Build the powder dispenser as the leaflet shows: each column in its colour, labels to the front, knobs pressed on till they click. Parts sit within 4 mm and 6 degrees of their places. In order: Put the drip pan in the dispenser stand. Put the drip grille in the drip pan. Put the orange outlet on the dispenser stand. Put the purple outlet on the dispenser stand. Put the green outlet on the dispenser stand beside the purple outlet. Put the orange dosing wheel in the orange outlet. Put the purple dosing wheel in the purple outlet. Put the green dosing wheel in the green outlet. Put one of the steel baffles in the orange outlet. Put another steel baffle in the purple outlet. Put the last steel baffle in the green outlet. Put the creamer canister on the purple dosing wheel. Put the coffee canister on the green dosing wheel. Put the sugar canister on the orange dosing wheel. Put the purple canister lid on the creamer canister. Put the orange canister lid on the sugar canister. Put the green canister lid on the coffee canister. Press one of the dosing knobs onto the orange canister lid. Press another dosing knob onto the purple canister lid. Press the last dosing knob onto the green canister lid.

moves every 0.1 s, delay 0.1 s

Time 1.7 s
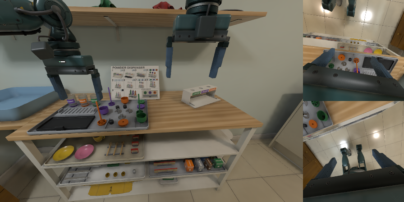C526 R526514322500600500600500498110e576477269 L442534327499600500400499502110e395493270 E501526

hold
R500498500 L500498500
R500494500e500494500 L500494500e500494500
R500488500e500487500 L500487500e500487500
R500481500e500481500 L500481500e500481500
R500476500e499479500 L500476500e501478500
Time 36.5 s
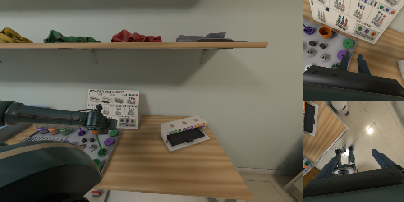C526 R604514271500600500583500444110e603487201 L437600366494576565600500509026e385523293 E534527

L445504500500503500500e500477470
L445507501500503500500e502482478
L445508501500503500500e503486485
L444509500500503500500e503489491
L444508500500503500500e503491497
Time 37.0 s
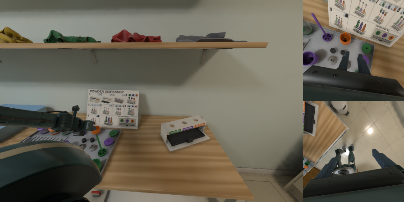C526 R604514271500600500583500444110e603487201 L408603366498576565600500504026e385512278 E534527

L445508500500503501500
L445508500500503501500
L446509500500503500500
L446509500500503500500
L448509501500502500500
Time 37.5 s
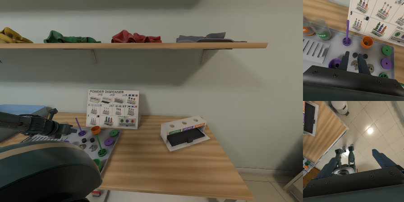C526 R604515271500600500583500444110e603487201 L379608366501576565600500498026e386510280 E534527

L456511501500502500500
L463515500500502500500
L467522500e495526515
L469526500500501500500
L475522501500501500500
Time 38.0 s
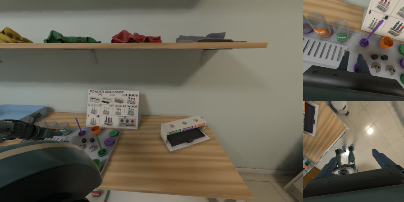C526 R604514271500600500583500444110e603487201 L356615366504576565600500494026e384519287 E534527

L482515501
L491508500500500501500
hold
hold
hold
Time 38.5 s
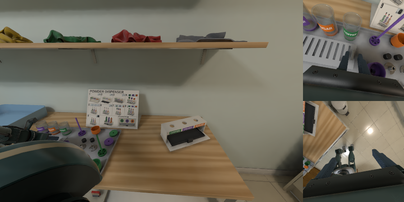C526 R604514271500600500583500444110e603487201 L348622366505576564600500493026e384527292 E534527

L499500500
hold
hold
hold
L500511498
L500521496
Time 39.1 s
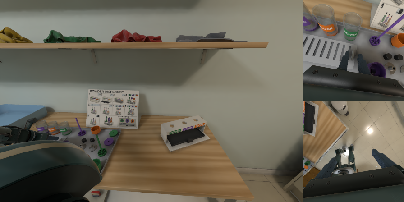C526 R604514271500600500583500444110e603487201 L348622366504576564600500493026e384527292 E534527

L500523497
L500517499
L500510500
hold
hold
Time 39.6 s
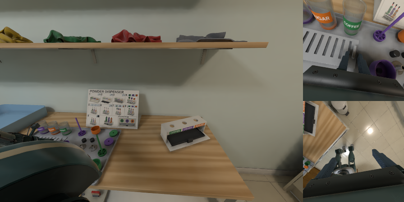C526 R604514271500600500583500444110e603487201 L348631365505576565600500493026e383534294 E534527

L501500500500500500474
hold
hold
hold
hold
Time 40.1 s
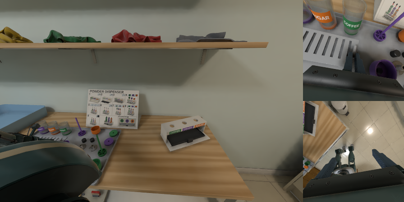C526 R604514271500600500583500444110e603487201 L348631365504576564600501493008e383534294 E534527

hold
L499499500
L499494500
L500489500
L500482499
L500478499
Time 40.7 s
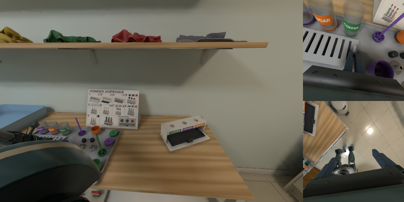C526 R604514271500600500583500444110e603487201 L348628365505576564600500493007e383532293 E534527

L500482500
L500490501
L500496501
hold
hold
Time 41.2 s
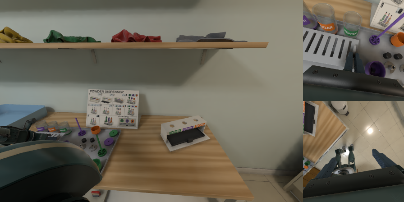C526 R604514271500600500583500444110e603487201 L348622365505576564600500493007e384527291 E534527

L508488495
L517476491501499500500
L524466490
L528464491500499500500
L527468494
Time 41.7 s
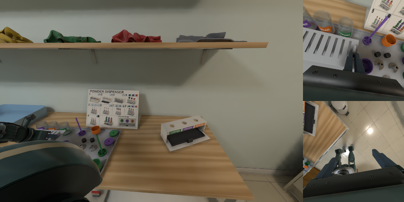C526 R604514271500600500583500444110e603487201 L356612362504576565600500494007e384518284 E534527

L526476496500499500500
L530487498500499500500
L537494499500498500500
L545497500500498500500
L551497502500498500500
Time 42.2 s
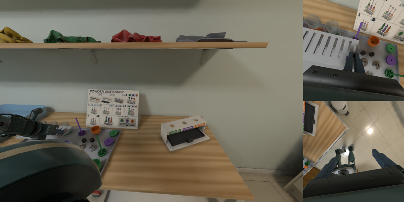C526 R604514271500600500583500444110e603487201 L373603360501576565600500497007e388505277 E534527

L554497504500498500500
L554497506500497500500
L554497507500497500500e493512500
L554498508500498499500
L553498509500498499500
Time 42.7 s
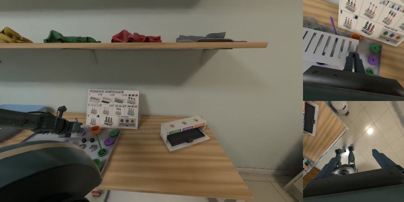C526 R604514271500600500583500445110e603487201 L401601363498576565600501503007e387507274 E534527

L553497510500498500500
L553497511500497500500
L553497512500497500500
L553497512500498500500e500534536
L553497513501498501500
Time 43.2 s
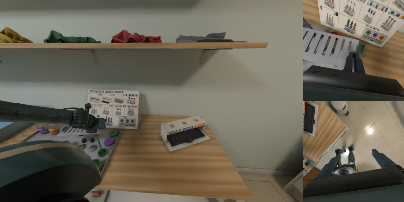C526 R604515271500600500583500444110e603487201 L428600368495576564600500508007e385517286 E534527

L553497513501497500500
L552497513500497500500
L551497514500497500500
L551497514
L547498513500498500500
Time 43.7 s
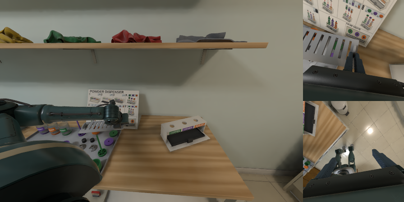C526 R604515271500600500583500444110e603487201 L456598375492576564599500513007e391540308 E534527

L541497512500498500500
L532498509500498501500
L522498506
L511499503
hold
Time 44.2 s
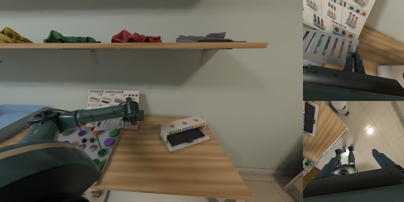C526 R604515271500600500583500444110e603487201 L473597380490576564599500516007e406558323 E534527

hold
hold
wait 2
B502496500
L500500500 B505490500
L501500500500499501500 B510483500
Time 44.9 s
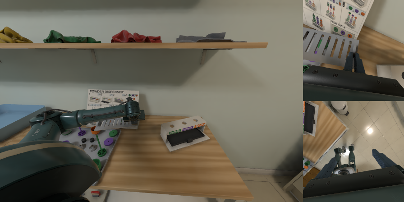C526 R604514271500600500583500444110e603487201 L474597380490576564599500515007e407558324 E534527

B514476500
B517471500
B519467500
B520465500
B520465500
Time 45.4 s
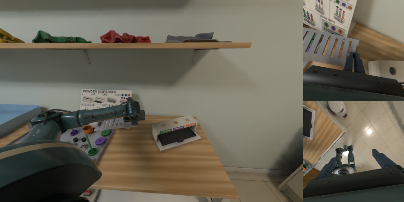C526 R604514271500600500583500444110e601487201 L473598380489576564599500516007e405559324 E534527

B519467500
B517470500
B514475500
B511481500
B507488500
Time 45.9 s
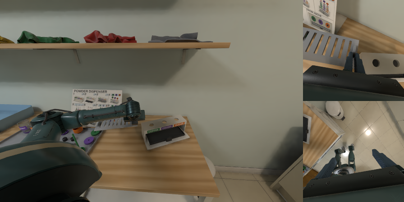C526 R604515271500600500583500444110e602487201 L473597380489576564599501516007e406559324 E534527

B503495500
hold
hold
L514500503 B500500500
L531500507500499500500
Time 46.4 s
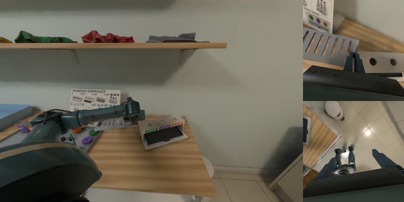C526 R604514271500600500583500444110e603487201 L474598381489576564599500516007e407559324 E534527

L546501509500498500500
L552501509501497500500
L555501506501497500500
L556501503500497500500
L557501499500497500500
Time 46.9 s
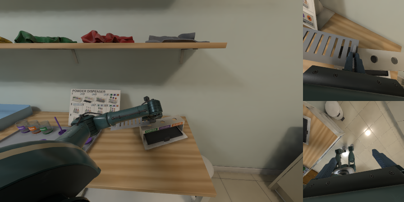C526 R604515271500600500583500444110e603487201 L499598384487576564598500521007e430569334 E534527

L557501496500497500500
L556501493500498500500
L555501490500498500500
L554501486500497500500
L554502483500497500500
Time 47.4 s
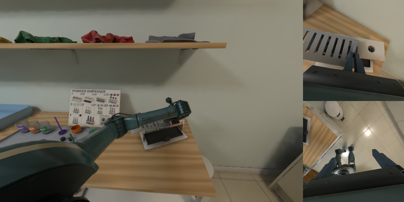C526 R604515271500600500583500444110e603487201 L528599381483576562597500526007e461572337 E534527

L550503481501497500500
L544506481
L532508485500499500500
L522512489
L513522493500499500500
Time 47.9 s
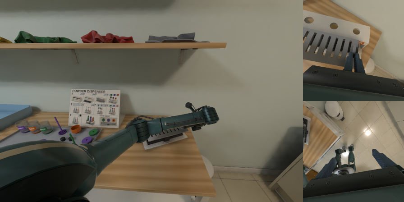C526 R604515271500600500583500444110e603487201 L550602373481576562595500530007e486571331 E534527

L509532495
L506536496
L505532498500500501500
L501521504
L497511513
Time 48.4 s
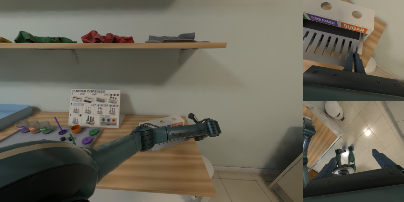C526 R604515271500600500583500444110e603487201 L554618371480576562595500531007e491576326 E534527

L492505525499500500500
L489503532
L489501530
L492501522
L496500511
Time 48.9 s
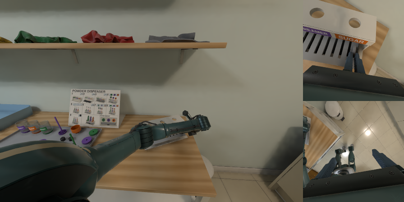C526 R604515271500600500583500444110e603487201 L550620384480577561595500531007e490575327 E534527

hold
L500499500
hold
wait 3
L499504506498499504500
L498507512496499507500
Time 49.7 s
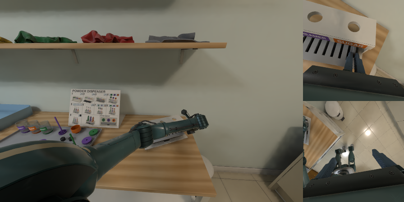C526 R604515271500600500583500444110e603487201 L549620386480577561595500531007e490574327 E534527

L496508517
L495506517
L495507512501500498500
L498506505501500496500
L499504501501500497500
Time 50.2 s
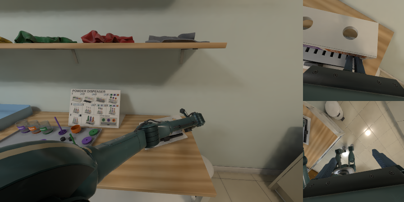C526 R604515271500600500583500444110e603487201 L547624393476577559595505532007e496571325 E534527

hold
hold
hold
L499501500
L499503500500499500500
L499505500
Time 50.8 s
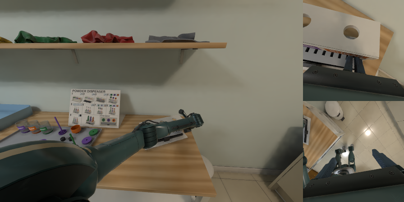C526 R604515271500600500583500444110e603487201 L547625393478578559595502532007e494572326 E534527

L500506499
L500506499
L500506500
L500505500
L500506499
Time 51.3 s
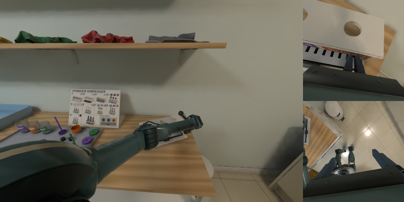C526 R604515271500600500583500444110e603487201 L547628393478577560594502533007e495573325 E534527

hold
L500500500500500500500
L500500500499500500500
hold
hold
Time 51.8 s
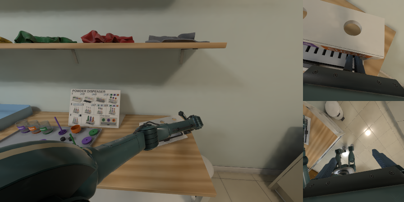C526 R604515271500600500583500444110e603487201 L547628393478577560594502533007e495573324 E534527

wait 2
L500501499499500500510
L501501499499500500505
hold
L502493495
L504483486
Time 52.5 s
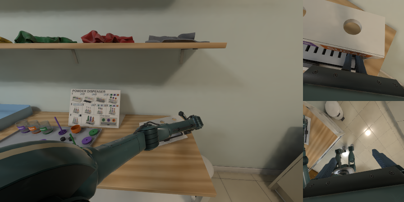C526 R604515271500600500583500444110e603487201 L548629393478578559595502533012e495573324 E534527

L507477477
L509477472
L508481475500500500500
L504487484500500499500
L493487493500500498500
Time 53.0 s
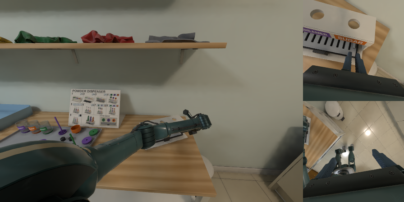C526 R604515271500600500583500444110e603487201 L551619382478577559595502532012e492573326 E534527

L481481499499499499500
L472474502
L466470502499498500540
L461475503499498500540
L458485503499498500540
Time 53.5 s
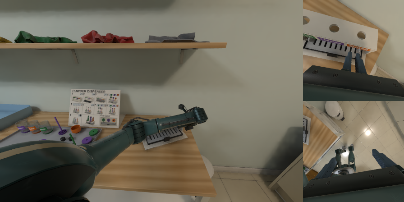C526 R604515271500600500583500444110e603487201 L541607381479578558594500534013e480573332 E534527

L453494504499498500540
L448498504499497500540
L443500504498497500538
L443500504498497499500
L443500505
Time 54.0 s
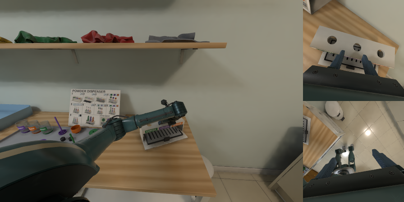C526 R604515271500600500583500444110e603487201 L516603382477580556593500537058e456574336 E534527

L443500505499497500500
L442501504498497500500
L442501504498497500500
L443500504499497500500
L443500504499497499500
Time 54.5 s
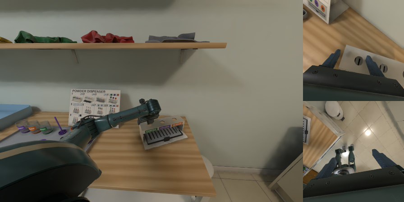C526 R604515271500600500583500444110e603487201 L485603385476581553591500542078e428572332 E534527

L443501504499497499500
L443501504498497500500
L443503505498498500500
L443506505499498499500
L443507504499497499500
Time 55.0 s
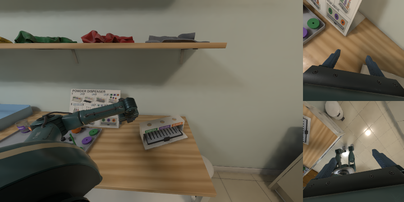C526 R604515271500600500583500444110e603487201 L455604387474583550589500546078e405560322 E534527

L444507504499497499500
L443508504499497500500
L443508504499497500500
L443507504499498499500
L443507504499498499500
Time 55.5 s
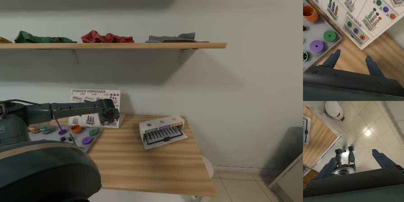C526 R604515271500600500583500444110e603487201 L426608389472584547586500550078e392540310 E534527

L443507504499497499500
L444508504499497499500
L443508504499498500500e497493493
L443507505499498500500
L444507505499497499500
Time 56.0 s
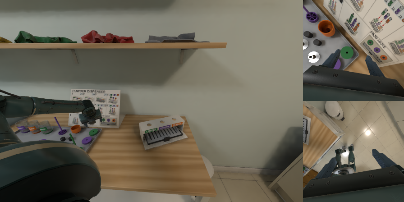C526 R604515271500600500583500444110e603487201 L396612391472585544584500554078e389529304 E534527

L443507504499497499500
L446508504499498500500
L451507503499498500500
L461505503
L471503502499499500500
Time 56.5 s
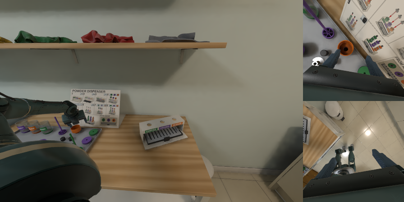C526 R604514271500600500583500444110e603487201 L367616393471587541582500558078e389532305 E534527

L483502501
hold
hold
hold
hold
